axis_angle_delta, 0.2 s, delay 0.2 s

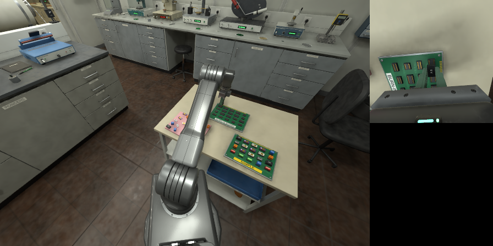R 696 -373 63, 0 0 -100, 79 -62 0, 19. Base. Camera -89 -9 737, 66 -6 -75, -9 -100 0

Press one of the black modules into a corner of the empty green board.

position: 0.4 0.2 0.0; rotation: 0.27 -0.78 -0.56 0.2; gripper: 0.0
base: 0.0 0.0 0.0
